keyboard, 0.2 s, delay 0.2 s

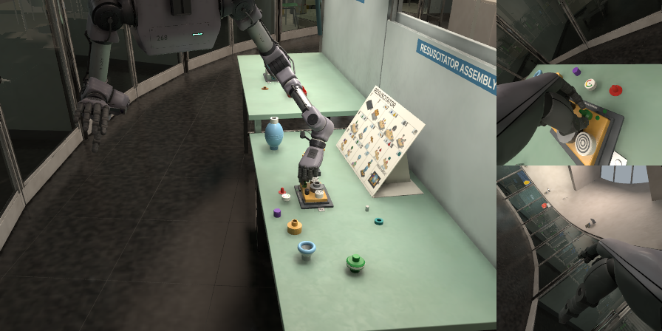R -396 445 1039, 0 66 -76, 40 -69 -60, 96, tips 15 -12 123, 26 105 124, 5 106 125, -16 106 122, -40 102 103. L 209 853 1539, 0 100 1, 53 -1 85, 7, tips 15 -31 125, 22 -62 125, 5 -43 74, -11 -40 66, -27 -38 59. Base. Camera 916, -1 45 89, 100 2 0

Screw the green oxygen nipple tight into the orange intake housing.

L> a1 w1 q17 x1
